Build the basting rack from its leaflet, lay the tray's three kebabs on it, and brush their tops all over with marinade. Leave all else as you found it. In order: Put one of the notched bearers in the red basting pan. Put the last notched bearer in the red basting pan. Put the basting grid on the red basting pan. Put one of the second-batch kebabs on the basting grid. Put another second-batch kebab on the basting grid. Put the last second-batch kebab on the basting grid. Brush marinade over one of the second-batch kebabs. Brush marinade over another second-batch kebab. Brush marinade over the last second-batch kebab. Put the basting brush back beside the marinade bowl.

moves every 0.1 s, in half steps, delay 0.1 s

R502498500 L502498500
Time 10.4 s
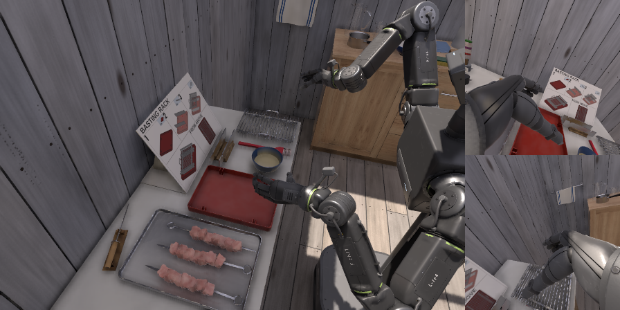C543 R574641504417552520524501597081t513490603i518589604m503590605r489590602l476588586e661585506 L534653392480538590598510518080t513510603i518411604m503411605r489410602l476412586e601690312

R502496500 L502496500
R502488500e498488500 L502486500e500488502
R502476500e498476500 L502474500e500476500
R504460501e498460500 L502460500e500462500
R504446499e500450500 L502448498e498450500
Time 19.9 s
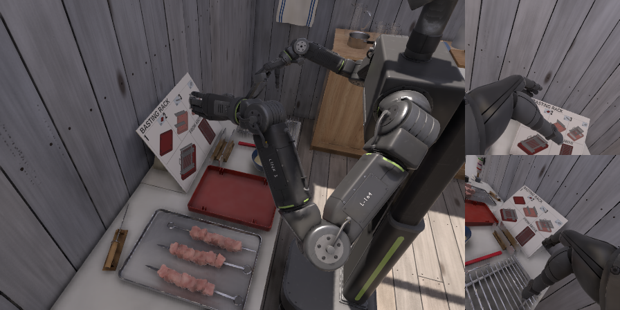C543 R542662537478595479404475486081t513489603i520589604m505590605r492533556l482533550e643649536 L490606421487538592599510510080t513510603i518411604m503411605r489410602l476412586e550643335

B510499498
R508494497500500502500
hold
hold
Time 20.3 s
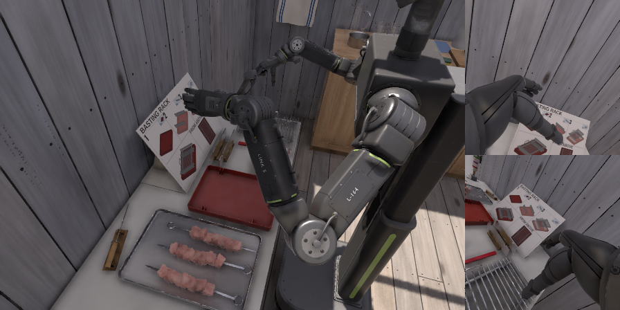C543 R541661538478595479404474486081t513489603i520589604m505590605r492533556l482533550e641649537 L489605422487538592599510510080t513510603i518411604m503411605r489410602l476412586e548643336

hold
hold
hold
hold
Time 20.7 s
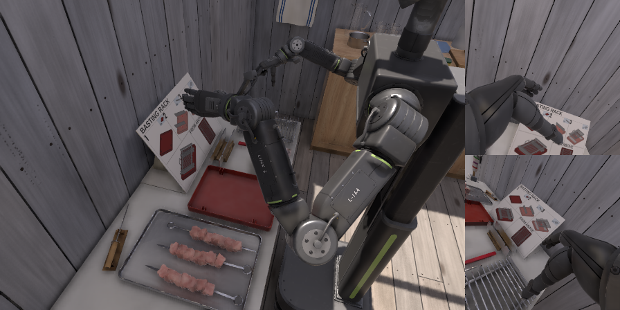C543 R540662539478595479404475486081t513489603i520589604m505590605r492533556l482533550e641649537 L488606422487538592599510510080t513510603i518411604m503411605r489410602l476412586e548643336

hold
R494502489498502498500t500504501i500493501m500496500 L505506482
R479510477495504495500t500510501i500487501m500490500 L501516466
R458524457491506493500t500511501i500486500m500488500 L500534433
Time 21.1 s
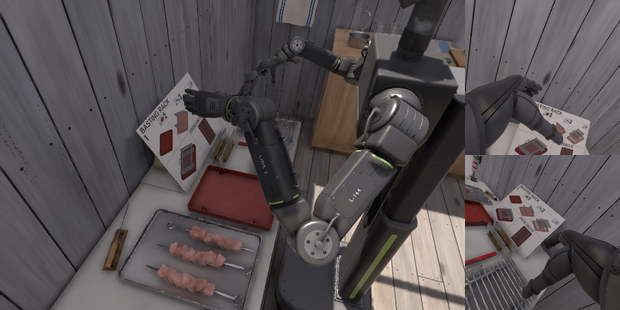C543 R539662537479595478404475487076t513494604i520581605m505585605r492533556l482533550e640649537 L488607420487538592599510510080t513510603i518411604m503411605r489410602l476412586e549643335

R440532439485510490500t500513500i500489500m500488500 L500550405
R426540423484512488500t500512500i500488500m500488500 L501560381
R418544413482514485500t500512500i500487500m500488500 L501566369
R412546410480516485500t500512500i500488500m500488500 L500568363e608506451
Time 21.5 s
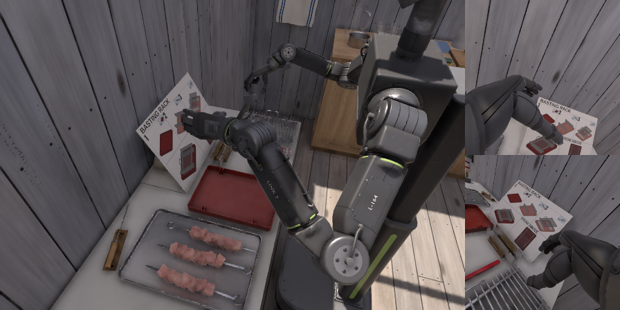C543 R529669526484594471402481495045t513509605i520565605m505569605r492533556l482533550e629654534 L488616403487537592599510510080t513510603i518411604m503410605r489410602l476412586e565643323

R410548410480516485500t500511500i500495500m500488500 L500570363e599516472
R410548410480516485500t500509500i500495500m500495500 L499568365
R410548408480516485500t500503500m500495500 L500566373
R412548408480516485500t500501500i500499500m500499500 L503554395
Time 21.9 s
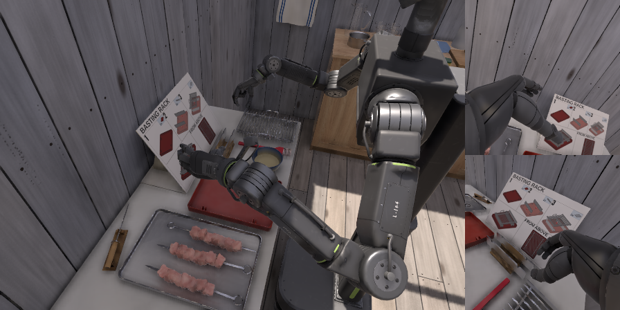C543 R514676512489591461401490505025t513520605i520557605m505559605r492533556l482533550e614659526 L487627382487537592599510510080t513510603i518411604m503410605r489410602l476412586e579646320

R412548408480516485500t501510498i499495499m500493498r500501499l500500499 L503540422
R414550411480514485500t500502500i500499500m500498500r500501500l500501500 L503524454
R416552413480514485500t500508498i500495499m500496499r500500499l500500499
R428554425484512488500t499497501i501502501m500502501r500500501l500500501
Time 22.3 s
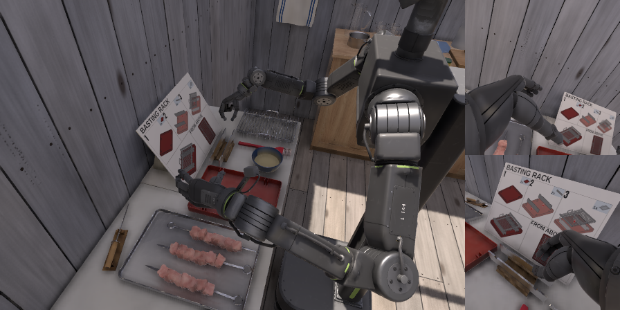C543 R500685498494587451401501513016t513526604i520554605m505555605r492534555l482533550e599661516 L487632372487537592599510510080t513510603i518411604m503410605r489410602l476412586e584648321

R444554441487510490500i500502500r500500501 L504500499
R465546463493508493500r500500501
R483536479t500498500i500501500r500500499
Rr500500499
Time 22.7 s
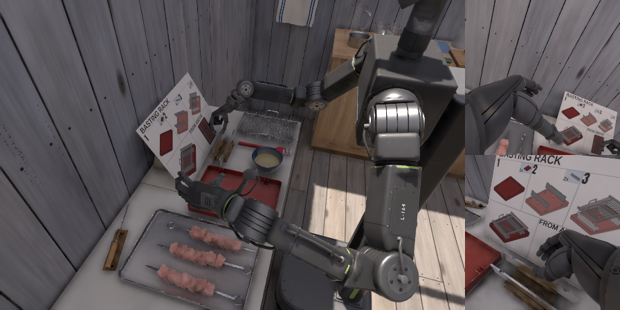C543 R492692490496584447402507517021t512523605i520556605m505556605r492534556l482533550e592661509 L487632372487538592599510510080t513510603i518411604m503410605r489410602l476412586e584649321

R500510498
hold
hold
hold
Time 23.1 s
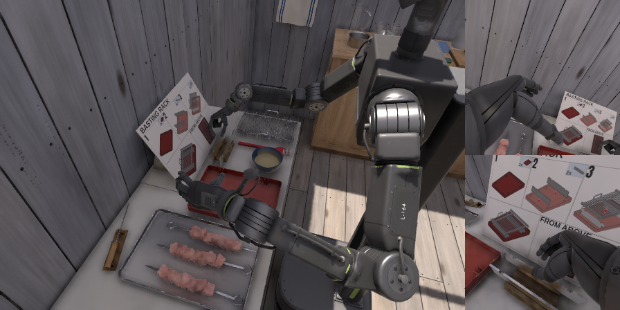C543 R492694489496585447402507518021t512522604i520556605m505556605r492534555l482533550e592662508 L487632372487538592599510510080t513510603i518411604m503410605r489410602l476412586e584649321

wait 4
R503498505 L506496503
hold
hold
hold
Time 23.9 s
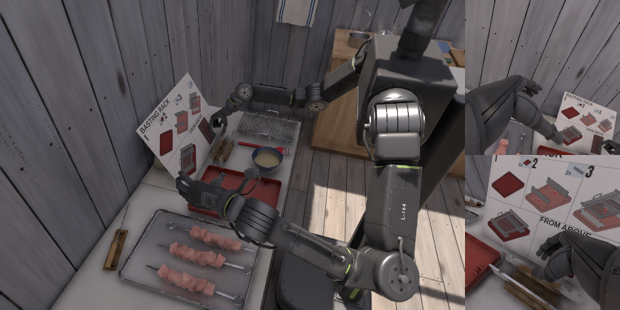C543 R492694490496585447402507518021t512522604i520556605m505556605r492534555l482533550e592662508 L487632372487538592599510510080t513510603i518411604m503410605r489410602l476412586e584648321

hold
R502504502
R502510502498500500500
R501522504
R503532507
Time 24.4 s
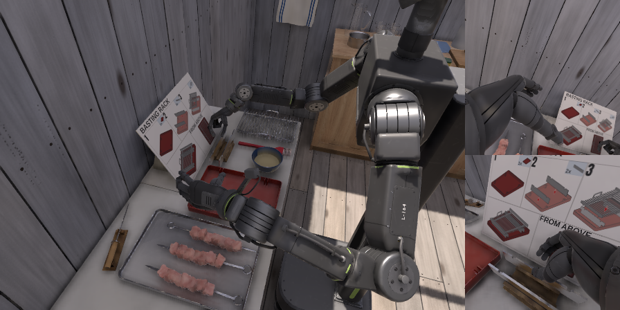C543 R492695490496584446402507518021t512522604i520556605m505556605r492534555l482533550e592662508 L487632372487538592599510510080t513510603i518411604m503410605r489410602l476412586e584648321

R503538507
R503542505
R504542503
R504540503
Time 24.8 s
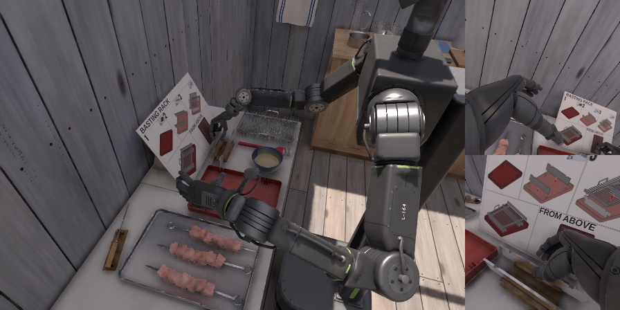C543 R492702491496584446402507518021t512522604i520556605m505556605r492534555l482533550e592662507 L487632372487538592599510510080t513510603i518411604m503410605r489410602l476412586e584648321

R504532503
R504522503
hold
hold
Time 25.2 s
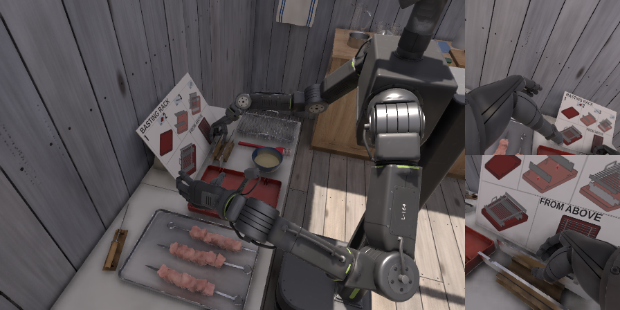C543 R492706491496584446402507518021t512522604i520556605m505556605r492534555l482533550e592662506 L487632372487538592599510510080t513510603i518411604m503410605r489410602l476412586e584648321

R502502500
hold
hold
hold
Rt501505500i498498500m499497500
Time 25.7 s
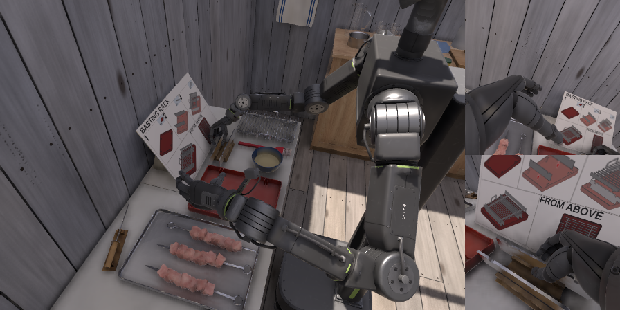C543 R492707491496584446402507518021t512522604i520556605m505556605r492534555l482533550e591662506 L487632372487538592599510510080t513510603i518411604m503410605r489410602l476412586e584648321

Rt500506500i498495499m499495498
Rt500506500i499495499m499495498
Rt501507499i500495498m499495498
Rt501508499i500495499m499495498
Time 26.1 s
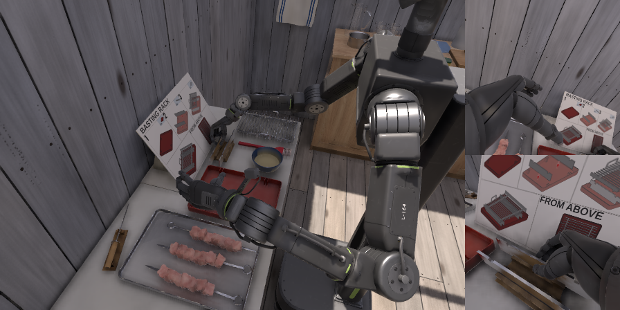C543 R492707491496584446402507518009t513529604i518551604m504551604r492534555l482533550e591662506 L487632372487538592599510510080t513510603i518411604m503410605r489410602l476412586e584648321

Rt501508498i499495498m500495497
Rt501507498i499495498m500495497
Rt501509497i499495498m500495497
Ri500495498
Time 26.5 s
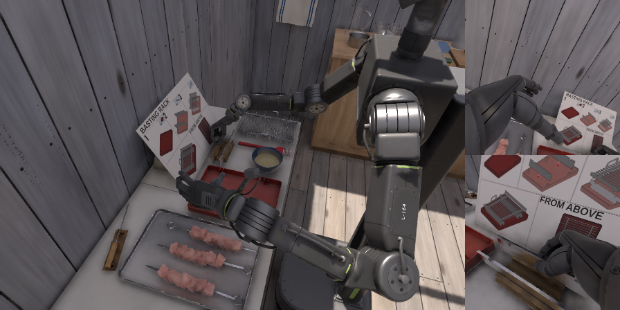C543 R492707491496584446402507518000t514534604i518547603m503546601r492534555l482533550e591662506 L487632372487538592599510510080t513510603i518411604m503410605r489410602l476412586e584648321

Rm500495497
Rt500509497
hold
Rm501496498
hold
R504496501
R502490500
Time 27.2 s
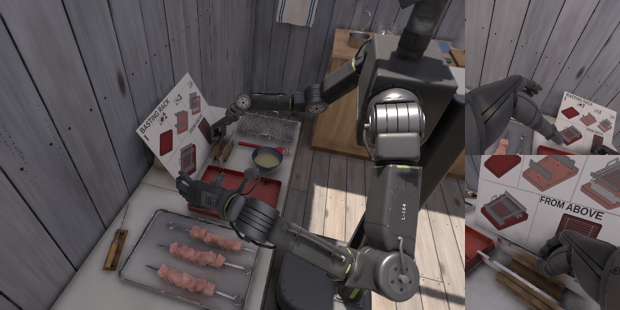C543 R492707491496584446402507518000t513534604i518547603m504546601r492534555l482533550e591662506 L487632372487538592599510510080t513510603i518411604m503410605r489410602l476412586e584648321

R502480500
R502464502
R504450503
R504440503
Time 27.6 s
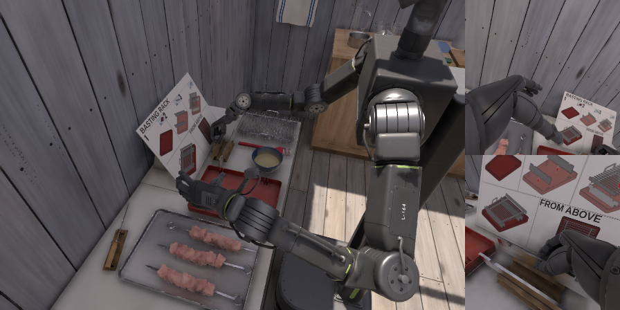C543 R492703491496584446402507518000t513534604i518547603m504546601r492534555l482533550e592662507 L487632372487538592599510510080t513510603i518411604m503410605r489410602l476412586e584648321

R504436503
R502444500498500502500
R502458500
hold
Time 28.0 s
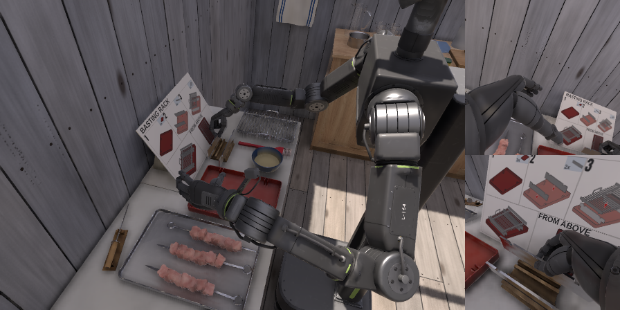C543 R492694491496584446402507518000t513534604i518547603m504546601r492534555l482533550e592661509 L487632372487537592599510510080t513510603i518411604m503410605r489410602l476412586e584648321

R502486502
hold
hold
hold
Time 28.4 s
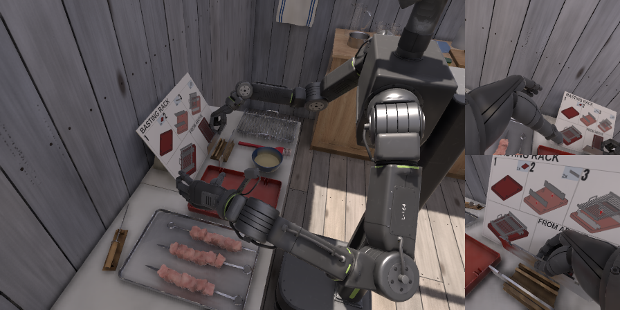C543 R492692491496584446402506518000t513534604i518547603m504546601r492534555l482533550e592661509 L487632372487538592599510510080t513510603i518411604m503410605r489410602l476412586e584648321

R504498488
R502498474
R500498447
R499496425500498500500e490506474
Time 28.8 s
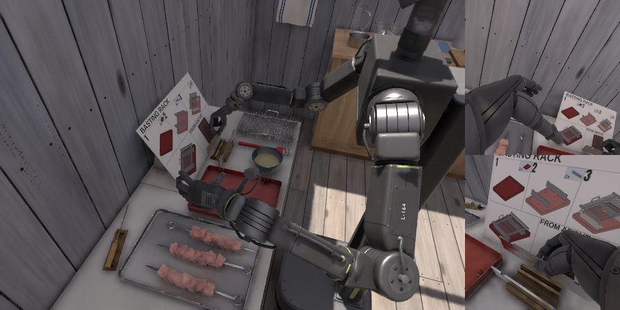C543 R492692487496584446402507518000t513534604i518547603m504546601r492534555l482533550e592662507 L487632372487538592599510510080t513510603i518411604m503410605r489410602l476412586e584648321

R497492407e486500482
R499492397498496500500e483494491
R497490393e478488497
R497490393498496500500e472484498
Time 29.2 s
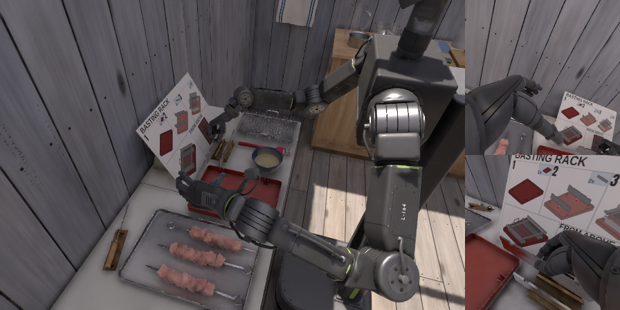C543 R491691471497584445402507516000t513534604i518547603m504546601r492534555l482533550e590662505 L487632372487537592599510510080t513510603i518411604m503410605r489410602l476412586e584649321

R500492391498496500500e469484489
R500492391e470490473
R500494391498496500500
R498498391
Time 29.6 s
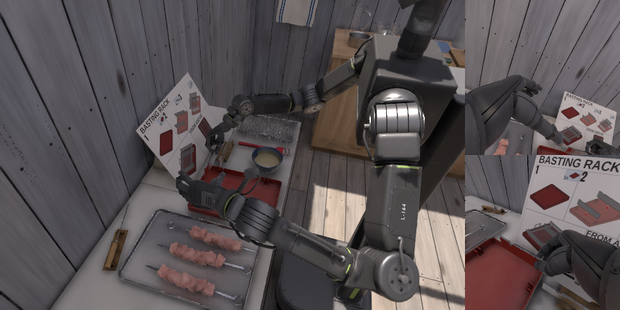C543 R490690454498583445401507515000t513534604i518547603m504546601r492534555l482533550e585660502 L487632372487538592599510510080t513510603i518411604m503410605r489410602l476412586e584649321

R497504393498496500500
R499512399
R500522415
R501532437500498502500
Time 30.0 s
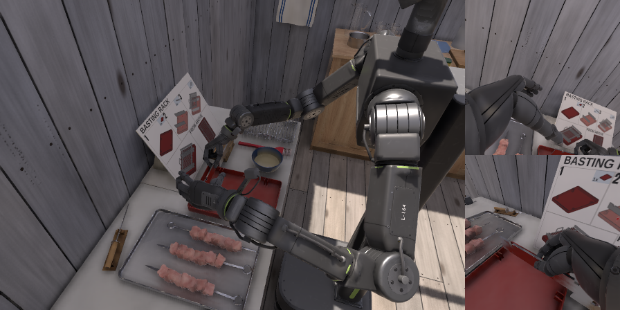C543 R490692437499583444401508513000t513534604i518547603m504546601r492534555l482533550e582660492 L487632372487537592599510510080t513510603i518411604m503410605r489410602l476412586e584649321

R501532462
R503528482
R503518492
hold
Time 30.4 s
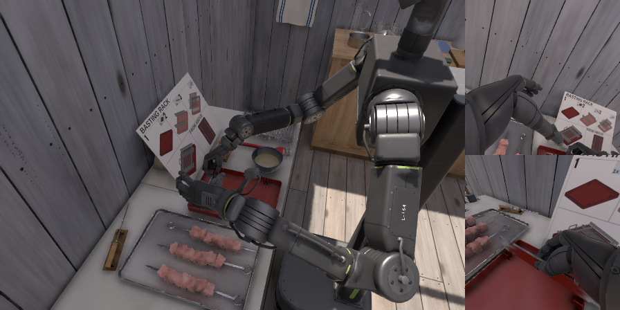C543 R489697432499583444401507512000t513534604i518547603m504546601r492534555l482533550e581661488 L487632372487538592599510510080t513510603i518411604m503410605r489410602l476412586e584648321

hold
hold
R502498502
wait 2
R502500502
R502504502
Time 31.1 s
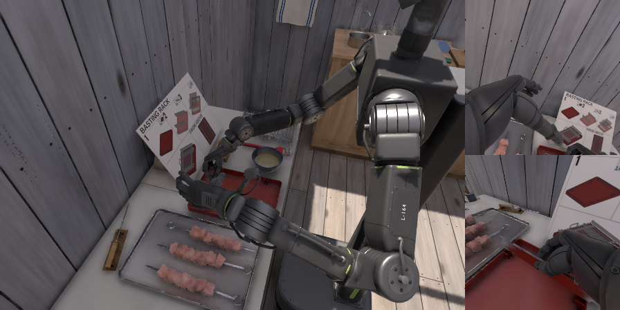C543 R489698432499583444401507512000t513534604i518547603m504546601r492534555l482533550e581661487 L487632372487538592599510510080t513510603i518411604m503410605r489410602l476412586e584648321

R502508500498498500500
R502512500
R502514500
R504514503
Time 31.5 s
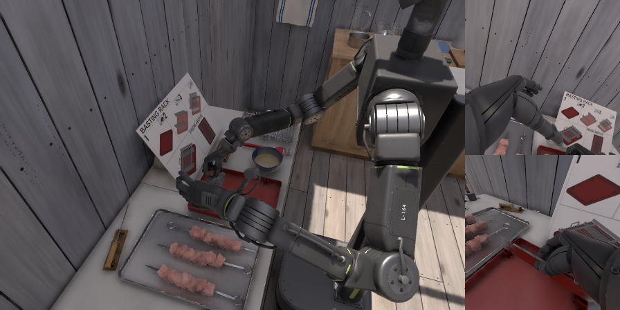C543 R489699432500583444401507511000t513534604i518547603m504546601r492534555l482533550e581661487 L487632372487538592599510510080t513510603i518411604m503410605r489410602l476412586e584648321

R504514501
R504512501
R502512500
R502512500e493494503
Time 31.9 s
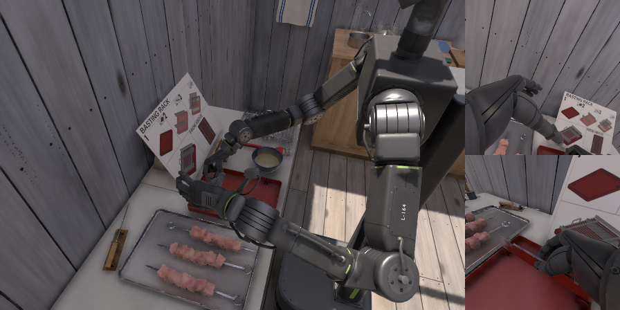C543 R489702432500583444401508511000t513534604i518547603m504546601r492534555l482533550e581661486 L487632372487538592599510510080t513510603i518411604m503410605r489410602l476412586e584648321

R502514500e493494505
R504514503e493494505
R504514503e493496503
R504514503e494496501
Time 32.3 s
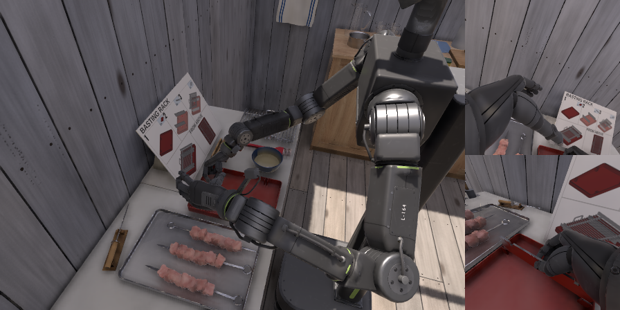C543 R489705432500583444401507511000t513534604i518547603m504546601r492534555l482533550e581660487 L487632372487538592599510510080t513510603i518411604m503410605r489410602l476412586e584648321

R502512502e494496501
R502512502
R502510502
hold
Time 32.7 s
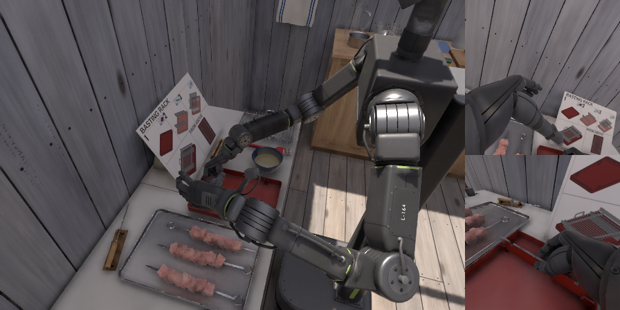C543 R489707432500583444401508511000t513534604i518547603m504546601r492534555l482533550e580660487 L487632372487538592599510510080t513510603i518411604m503410605r489410602l476412586e584649321

hold
R504500501
hold
hold
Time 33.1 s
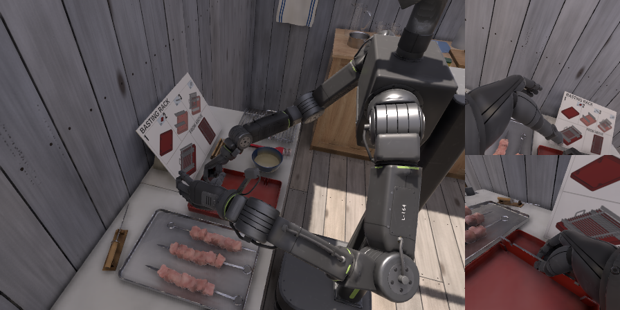C543 R489708432500583444401507511000t513534604i518547603m504545601r492534555l482533550e580660487 L487632372487538592599510510080t513510603i518411604m503410605r489410602l476412586e584649320

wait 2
Rt500505498i500498499m500498499
R502498502t499500500i500500501m500499500
R502488502t500499500i500501500m500501500
R503476505t500498500i500502500m500502500
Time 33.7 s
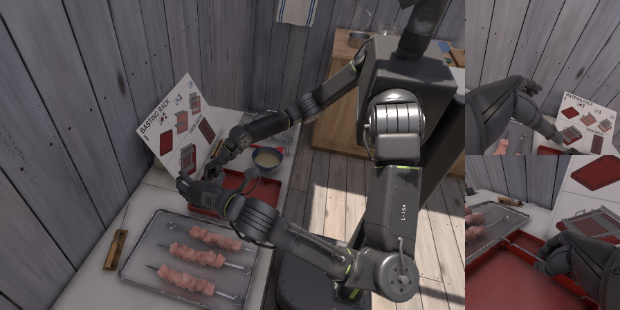C543 R489707432500583444401508511002t513533604i518548604m504546601r492534555l482533550e580660487 L487632372487537592599510510080t513510603i518411604m503410605r489410602l476412586e584649320

R506456513t500498500i500502500m500503500
R510442528t500498500i500503500m500503500
R516440559500502500500t500493500i500504501m500505502
R523446590t500492500i501505501m501505503
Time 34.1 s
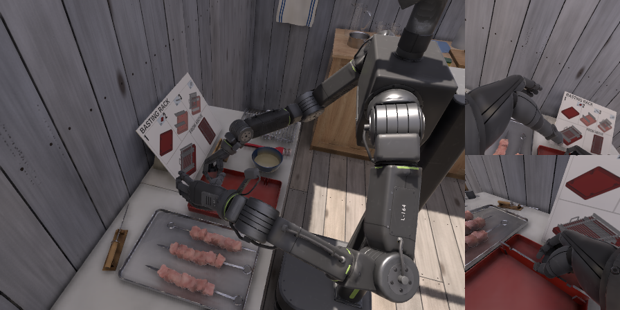C543 R490700436500583444401507512009t513529604i518552604m504550601r492534555l482533550e582660492 L487632372487537592599510510080t513510603i518411604m503410605r489410602l476412586e584649321

R529458617502504500500i501503501m501504503
R533468632502504500500i501502501m501503502
R536472641502504500500m501502501e548488600
R538476645502504500500i501501501m501502501
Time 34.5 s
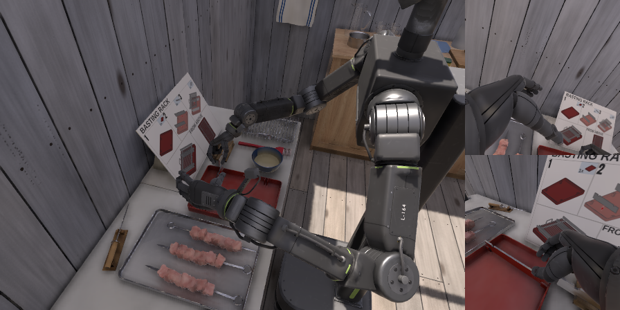C543 R495694455498583445401507514019t513523604i519555605m505555605r492534555l482533550e588660507 L487632372487537592599510510080t513510603i518411604m503410605r489410602l476412586e584649321

R538476645502504500500
R536480643502504500500
R532490626
R527504605502502500500
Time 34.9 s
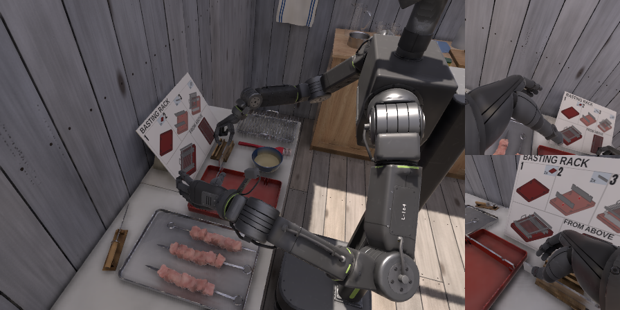C543 R500691478496584446402506517020t513523604i520556606m505556605r492534555l482533550e597657521 L488632372487537592599510510080t513510603i518411604m503410605r489410602l476412586e584649321

R518514571
R512518542
R505514519
hold
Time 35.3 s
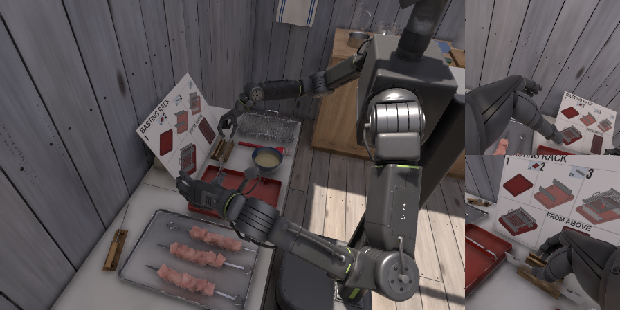C543 R502693487496584446402506517020t513523604i520556606m505556605r492534555l482533550e600656524 L487632372487538592599510510080t513510603i518411604m503410605r489410602l476412586e584649321

hold
hold
R504500501
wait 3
R502504502
R502510502
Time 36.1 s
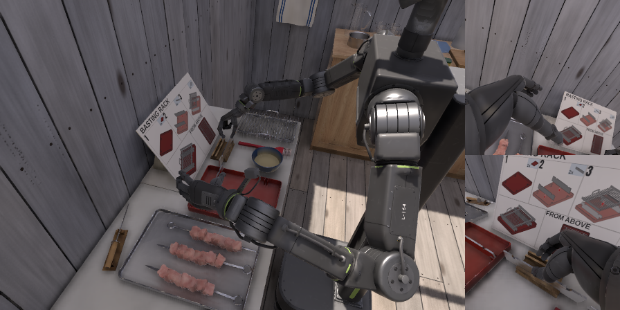C543 R502694487496584446402506517020t513523604i520556606m505556605r492534555l482533550e601656524 L487632372487538592599510510080t513510603i518411604m503410605r489410602l476412586e584649321

R502522502
R502532502500502500500
R502538502
R502542502
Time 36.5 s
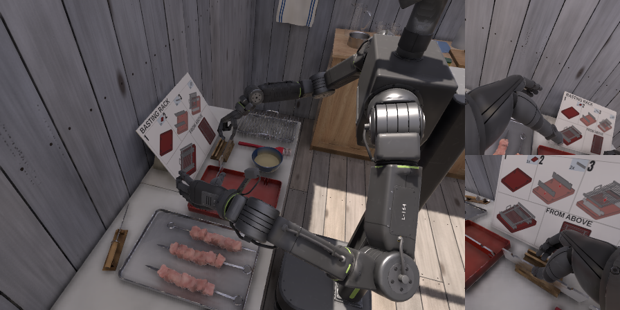C543 R502698487496584446402507518020t513523604i520556606m505556605r492534555l482533550e601657523 L487632372487538592599510510080t513510603i518411604m503410605r489410602l476412586e584649321

R502540502
R502538500
R502530500
R502522500
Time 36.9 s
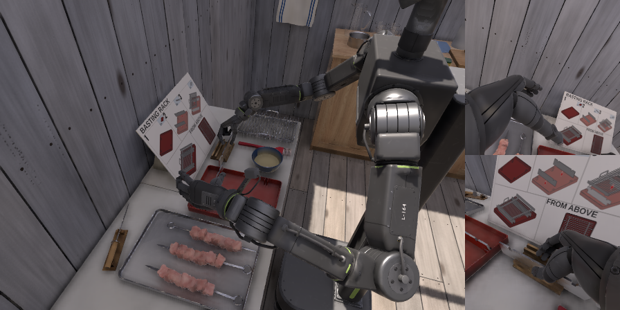C543 R502704487496584446402507518020t513523604i520556606m505556605r492534555l482533550e600658521 L487632372487538592599510510080t513510603i518411604m503410605r489410602l476412586e584649321

R504514503
hold
hold
R502500500
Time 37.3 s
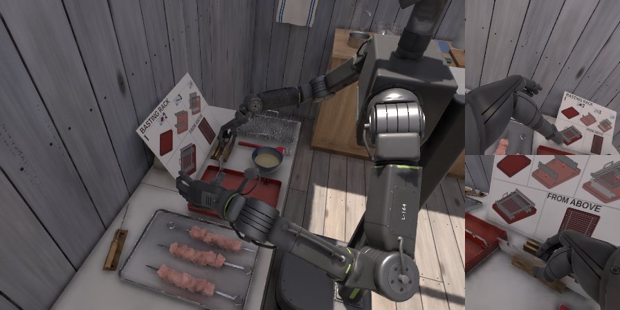C543 R502707488496584446402507518020t513523604i520556606m505556605r492534555l482533550e600659521 L487632372487538592599510510080t513510603i518411604m503410605r489410602l476412586e584649321

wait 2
Rt499504501i498498500m499497500
Rt500505500i498495499m499495498
Rt500506500i499495499m499495498
Rt501508499i500495499m499495498
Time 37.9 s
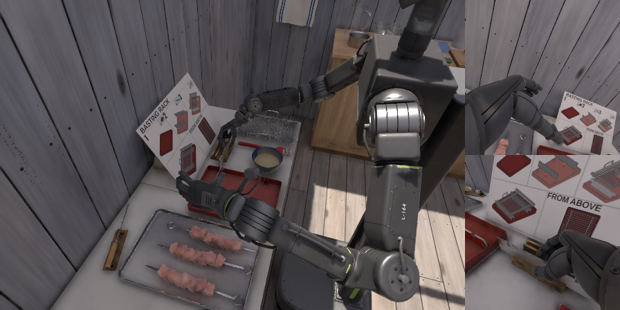C543 R502707487496584446402507518013t513527605i518553605m505552604r492534555l482533550e600659521 L487632372487538592599510510080t513510603i518411604m503410605r489410602l476412586e584649321

Rt501508499i500495499m499495498
Rt501508498i499495498m499495497
Rt501507498i499495498m500495497
Rt501509497i499495498m500495497
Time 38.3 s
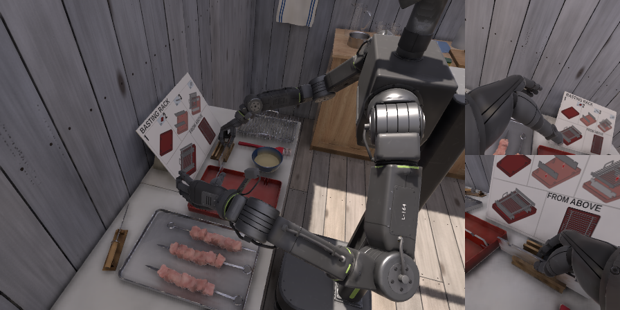C543 R502707487496584446402507518001t514534604i518548604m503547601r492534555l482533550e600659521 L487632372487538592599510510080t513510603i518411604m503410605r489410602l476412586e584649321

Rt501510497m501495497
Rt501511496i500495498
hold
hold
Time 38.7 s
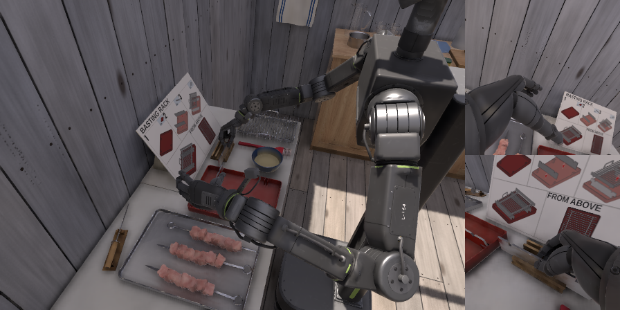C543 R502707487496584446402507518000t514535604i518547604m504546601r492534555l482533550e600659521 L487632372487538592599510510080t513510603i518411604m503410605r489410602l476412586e584649321

R502490500i499495498
R502480500
R502464500
R504450503
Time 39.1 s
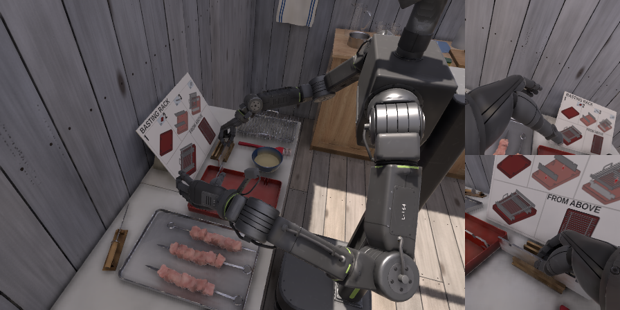C543 R502704487496584446402507518000t514535604i518547604m504546601r492534555l482533550e600658521 L487632372487538592599510510080t513510603i518411604m503410605r489410602l476412586e584649321

R504438503
R502436502
R502444500
R502458500
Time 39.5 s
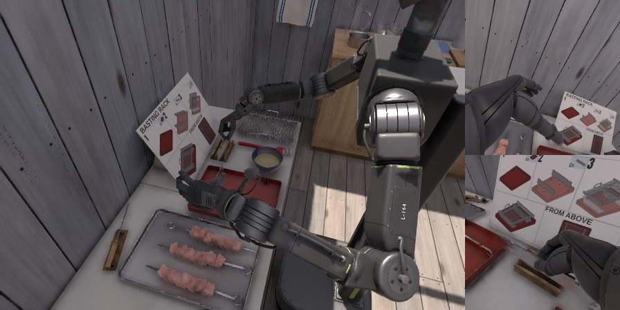C543 R502695487495584447402506518000t514535604i518548604m504546601r492534555l482533550e601657524 L487632372487538592599510510080t513510603i518411604m503410605r489410602l476412586e584649321

hold
hold
R502494500
hold
